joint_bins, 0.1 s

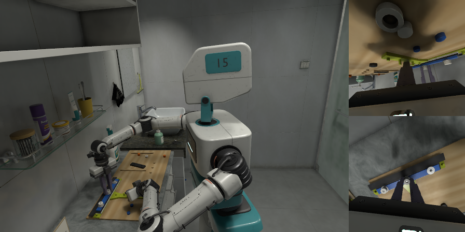R joints 84 26 -89 69 -94 86 89, 567 -171 47, 0 0 -100, -73 -69 0, 20. L joints 67 19 -100 106 14 -41 64, 458 -149 35, 48 -69 -54, 82 57 0, 0. Torso joints 381. Base. Camera 296 804 765, -11 -94 -33, -99 13 -7

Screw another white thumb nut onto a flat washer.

127 128 129 128 127 128 170 25 128 128 128 128 128 128 128 0 128 128 128 128
